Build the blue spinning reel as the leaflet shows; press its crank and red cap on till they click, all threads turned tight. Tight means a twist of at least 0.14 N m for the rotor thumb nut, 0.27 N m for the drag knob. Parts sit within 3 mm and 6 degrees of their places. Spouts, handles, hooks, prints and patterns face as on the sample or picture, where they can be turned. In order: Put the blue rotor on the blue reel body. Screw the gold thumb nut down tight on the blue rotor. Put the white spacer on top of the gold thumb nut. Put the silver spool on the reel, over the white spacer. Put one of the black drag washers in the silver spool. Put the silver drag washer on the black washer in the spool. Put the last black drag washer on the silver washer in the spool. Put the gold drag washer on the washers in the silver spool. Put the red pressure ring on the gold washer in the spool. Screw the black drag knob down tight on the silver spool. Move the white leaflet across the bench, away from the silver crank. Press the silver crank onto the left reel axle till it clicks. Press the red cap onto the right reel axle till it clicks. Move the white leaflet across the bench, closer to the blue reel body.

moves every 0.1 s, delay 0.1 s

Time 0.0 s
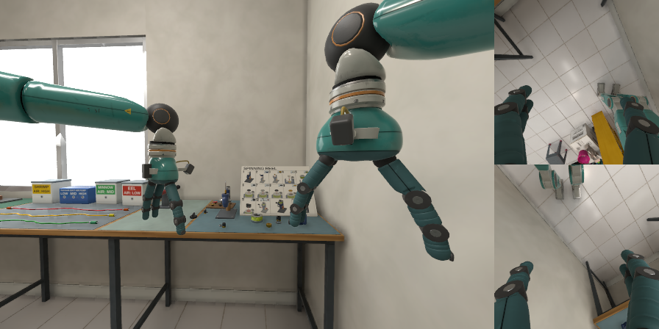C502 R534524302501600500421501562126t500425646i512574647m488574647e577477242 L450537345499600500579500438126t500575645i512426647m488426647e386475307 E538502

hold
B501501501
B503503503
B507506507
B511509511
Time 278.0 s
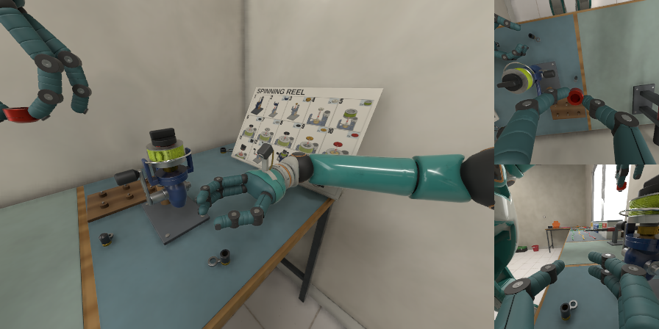C526 R487546299425500434434500575034t500473645i512525647m488525646e593530299 L434505297501600500415501447032t500516646i512483647m488452647e425434225 E454526

R507501508500504500500 B494501517
R507500508500503500500 B494501516
R507499507500503500500 B494501514
R506500506500503500500 B495500513
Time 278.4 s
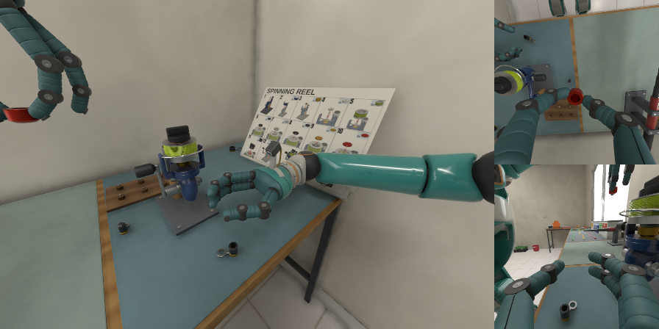C526 R490546303422500438438500578034t500473645i512525647m488525646e596530298 L434505297501600500415501447032t500516646i512482647m488452647e425434225 E454526

R505501505500502500500 B496500512
R504500506500502500500 B496501510
R504500505 B497501509
R503500503500501500500 B497500508
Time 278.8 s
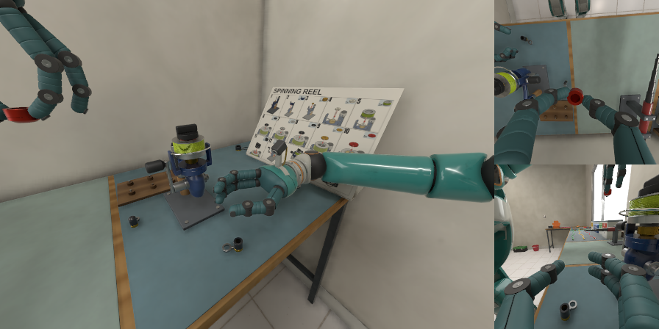C526 R493546305419500441441500581034t500473645i512525647m488525646e598529297 L434505297501600500415501447032t500516646i512482647m488452647e425434225 E454526

R502500503 B498500506
R502500502500501500500 B498500504
R502500501 B499500503
R501500500500501500500
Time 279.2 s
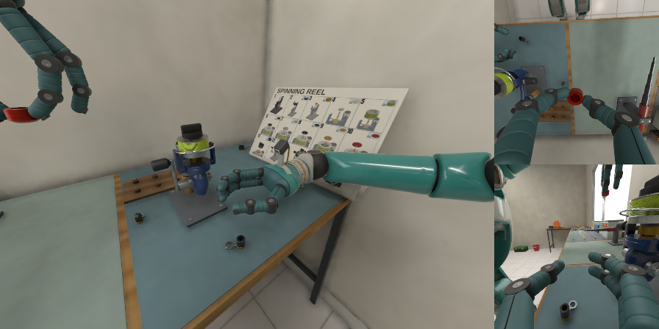C526 R494546306419500442442500581034t500473645i512525647m488525646e599529296 L434505297501600500415501447032t500516646i512482647m488452647e425434224 E454526

hold
hold
hold
L503503500502499497500
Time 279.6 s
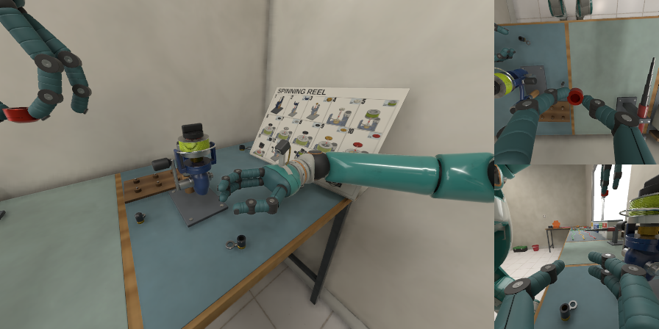C526 R494546306418500442442500582034t500473645i512525647m488525646e599529296 L434505297501600500415500447032t500516646i512482647m488452647e425434224 E454526

L507507499505498494500
L510511498507497490500
L513514498509496487500
L515515499510495486500
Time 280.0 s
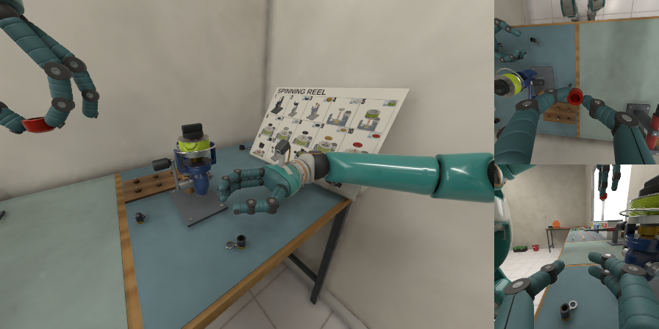C526 R494546306418500442442500582034t500473645i512525647m488525646e599529296 L438509297512599508418514444032t500516646i512482647m488452647e420436221 E454526

L516515499510495485500
L516516499509495484500
L515516498509496484500
L515516498509496485500
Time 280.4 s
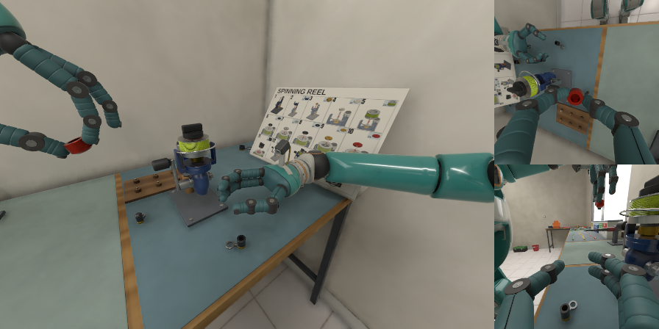C526 R494546306418500442442500582034t500473645i512525647m488525646e599529296 L446516297533591524429540442032t500516646i512482647m488452647e411442214 E454526

L515516499509496485500
L515517499509496484500
L515517499509496483500
L516517499508496484500
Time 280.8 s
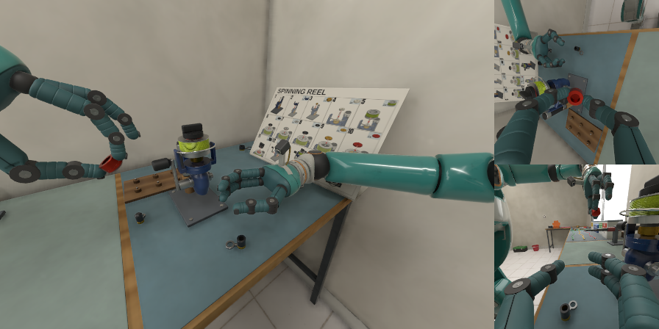C526 R494546306418500442442500582034t500473645i512525647m488525646e599529296 L453523297551577538445563446032t500516646i512482647m488452647e403454207 E454526

L516517499508497484500
L516517499508497484500
L515518498508497483500
L516518499508498483500
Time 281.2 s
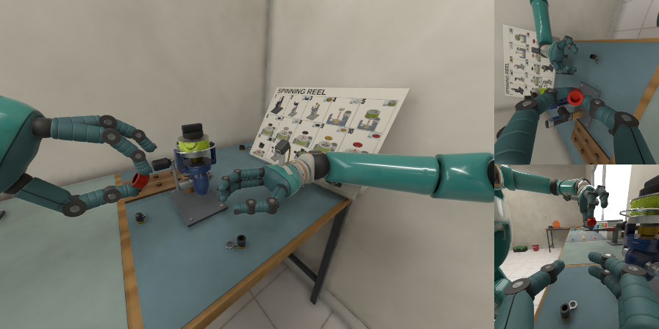C526 R494546306418500442442500582034t500473645i512525647m488525646e599529296 L461530297565557549465581452032t500516646i512482647m488452647e399472201 E454526

L516518499508498483500
L516518499508498483500
L516518499507498483500
L516518499507498483500
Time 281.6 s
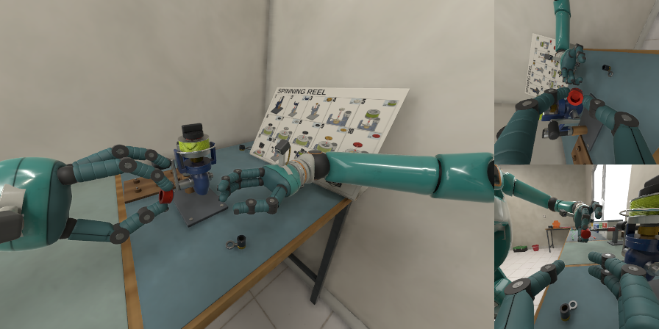C526 R494546306418500442442500582034t500473645i512525647m488525646e599529296 L468538296576532557489592462032t500516646i512482647m488452647e401498195 E454526

L516518500507498484500
L518518502507499484500
L520516504506499485500
L520511507504499490500
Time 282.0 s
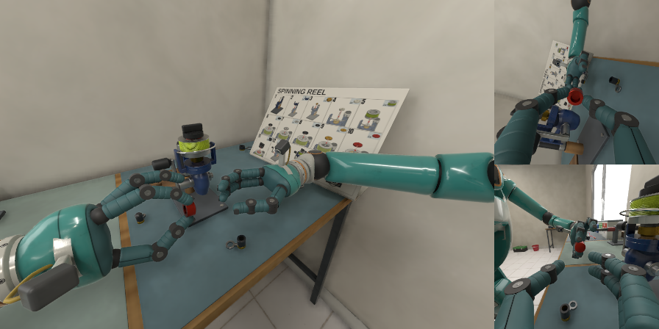C526 R494546306418500442442500582034t500473645i512525647m488525646e599529296 L477545297580507560514595471032t500516646i512482647m488452647e414522190 E454526

L517505509502500496500
L510501507
hold
hold
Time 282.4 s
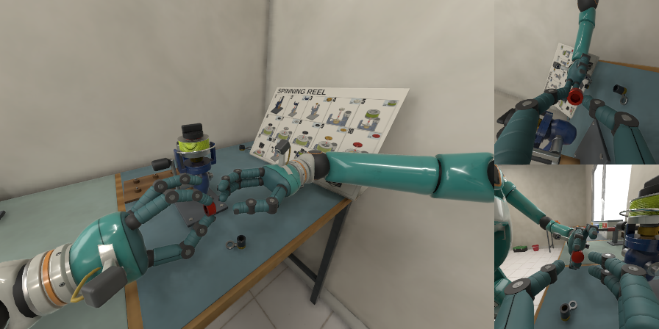C526 R494546306418500442442500582034t500473645i512525647m488525646e599529296 L483547300580500560520595474032t500516646i512482647m488452647e422529193 E454526

L500500500
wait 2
R497501497499502502500
R493502493497504503500
R491502492498503503500
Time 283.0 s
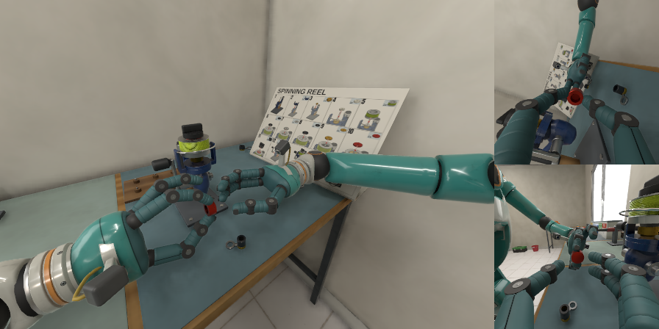C526 R493546306418499443443500582034t500473645i512525647m488525646e599529295 L483547300580500560520595474032t500516646i512482647m488452647e422529193 E454526

R491501492
R491500493
R492499494499500500500
R495500497
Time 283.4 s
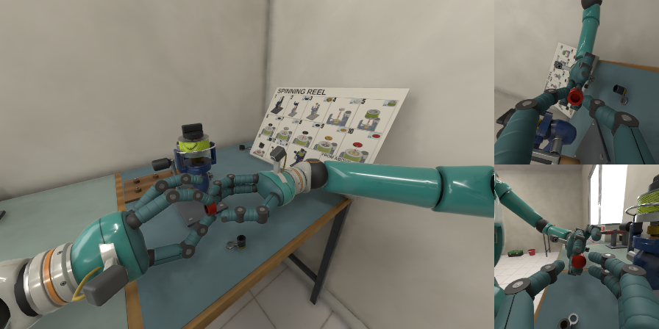C526 R489546302416495446445500584034t500473645i512525647m488525646e598533292 L483547300580500560520595474032t500516646i512482647m488452647e422529193 E454526

R498501499
hold
R500500500
hold
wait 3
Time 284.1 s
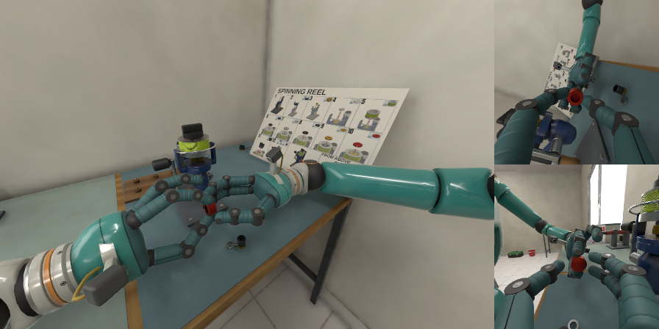C526 R488546301416495446446501584034t500473645i512525647m488525646e597533292 L483547300580500560520595474032t500516646i512482647m488452647e422529193 E454526

R499500499
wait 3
Rt500508500i500491500m500492500
R500499500t500502500i500498500m500499500
Rt500506498i500494498m500495499
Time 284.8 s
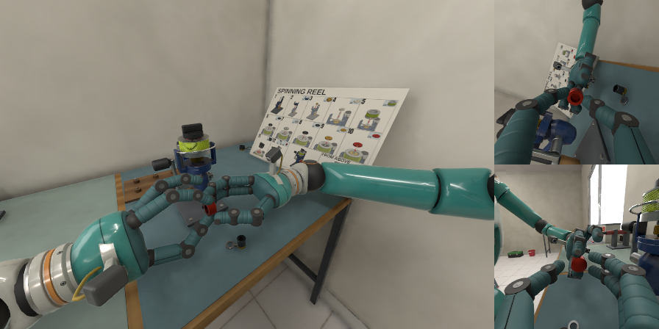C526 R488546301416495446446501584032t500475645i512524647m488524646e597533292 L483547300580500560520595474032t500516646i512482647m488452647e422529193 E454526

Rt500505500i500494500m500495500
Rt500504500i500495500m500496500
Rt500503501i500496501m500496501
Rt500501500i500499500m500499500
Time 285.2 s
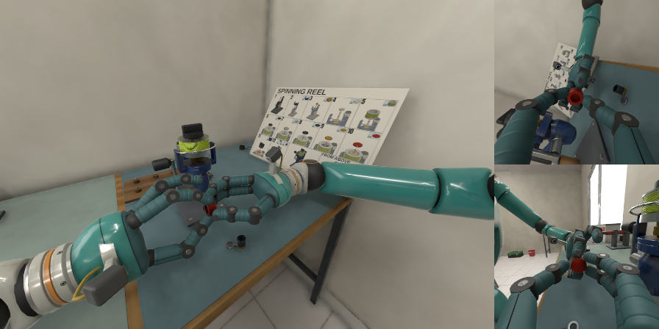C526 R488546301416495446446501584019t500481645i512517647m488519646e597533292 L483547300580500560520595474032t500516646i512483647m488452647e422529193 E454526

Rt500506498i500495498m500495498
Rt500511495i500491496m500491496
Rt500513495i500489496m500489496
Rt500512495
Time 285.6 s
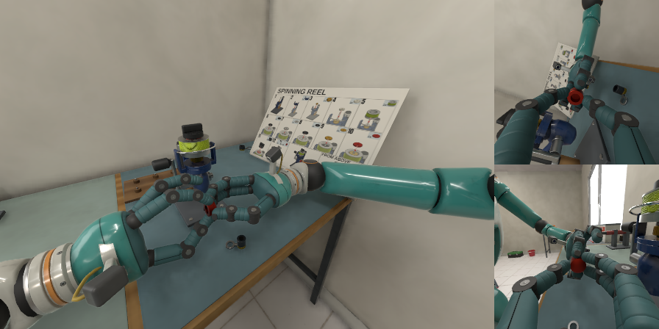C526 R488546301416495446446501584016t500483645i512515646m488517646e597533292 L483547300580500560520595474032t500516646i512483647m488452647e422529193 E454526

Rt500512495m500489496
Ri500490496
R501500500
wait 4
Lt500506499i500495500
Lt500504498i500496499
Lt500504498i500496499
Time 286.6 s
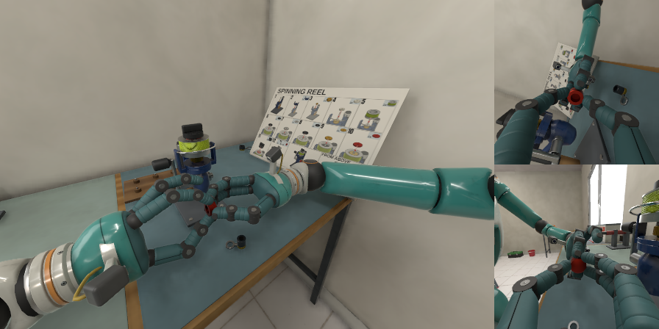C526 R488546301416495446446501584014t500484644i512515646m488517646e597533292 L483547300580500560519595474033t500517645i512482647m488452647e422529193 E454526

Lt500507500i500495500
Lt500508501i500495500
Lt500506502i500496500
Lt500503501
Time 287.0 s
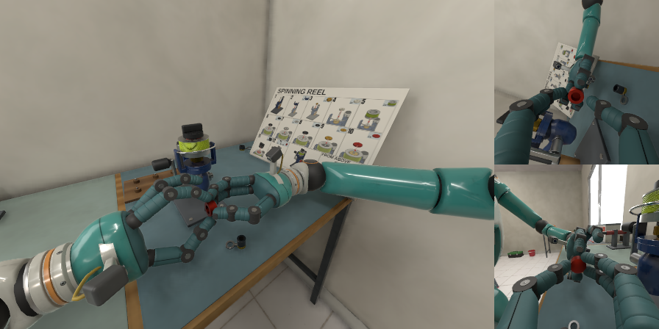C526 R488546301416495446446501584014t500484644i512514646m488517646e597533292 L483547300580500560520595474043t500524644i512476647m488452647e422529193 E454526

hold
hold
L493500494
R501500501 L484499487
R505500507 L478497481500500503500
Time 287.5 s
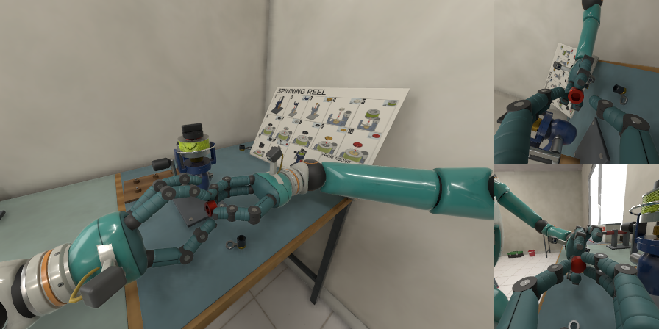C526 R488546301416495446446501584014t500484644i512514646m488517646e597533292 L481547299580500560519595474047t500527645i512474647m488452647e421529192 E454526

R511500514501499499500 L476493477500500506500
R512501522502497498500 L475486471500501512500
R510502528502496498500 L474480466500502517500
R507502531502496498500 L474476464500502520500e464452469
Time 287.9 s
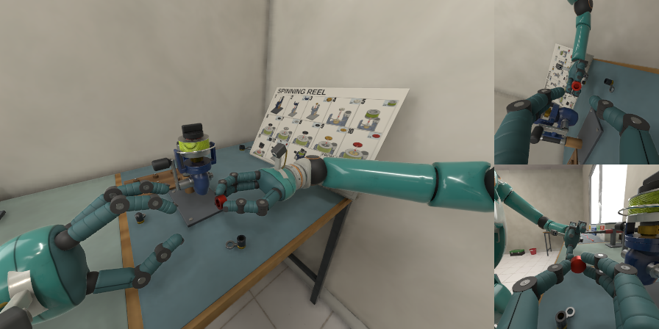C526 R492546307417497444444500583014t500484644i512514646m488517646e597531295 L471544289579509560510596474047t500527645i512474647m488452647e411522182 E454526

R503502529502496498500 L475475463500503521500e469446470
R499502527502497498500 L476475463499505521500
R495501525 L476474463499505521500
R491502521 L476476463499506521500
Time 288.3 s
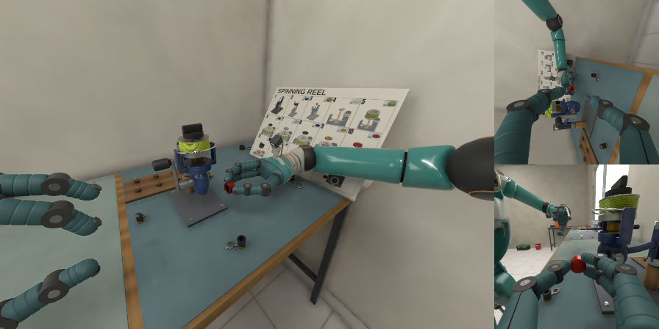C526 R493547320421501439439500579014t500484644i512514646m488517646e590528304 L459533272575534557478594474047t500527645i512474647m488452647e397498168 E454526

R489501517 L475475463499507521500
R488501516 L475475463498508521500
R488501516 L476475463498508521500
R489501514 L476475464497509520500
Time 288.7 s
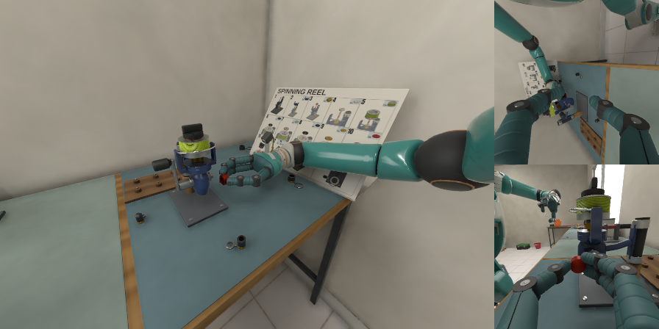C526 R489548328421501439439500579014t500484644i512514646m488517646e581527309 L448523255565557550447581476047t500527645i512474647m488452647e393473155 E454526

R490501512e485494510 L475475464497510520500
R494500508e491495508 L475475464496510519500
R498499504 L476475463495511519500
R500500501500500499500 L476475463495512519500
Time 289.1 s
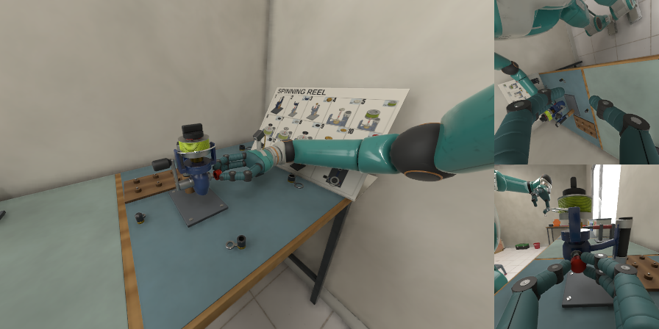C526 R485548334421501439439500579014t500484644i512514646m488517646e574525312 L436512239550577539422560482047t500527645i512474647m488452647e398457142 E454526

R500500500 L476476464495512518500
L476476464494512517500
L476476464493513517500
L475476464492513517500
